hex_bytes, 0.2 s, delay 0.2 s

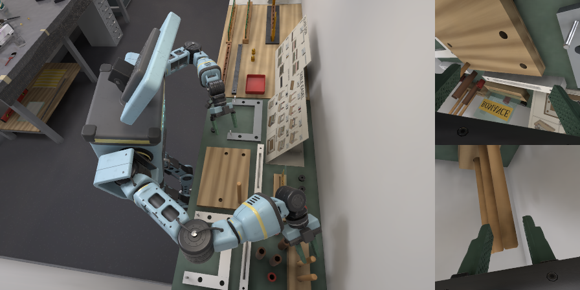R 220 846 82, 29 64 -71, 92 0 38, 38. L -43 947 671, 19 71 -68, 75 34 56, 110. Base. Camera 1084, -8 85 52, 100 9 0

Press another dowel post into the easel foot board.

7FC804839800800800A7E800800800800800800000800800800
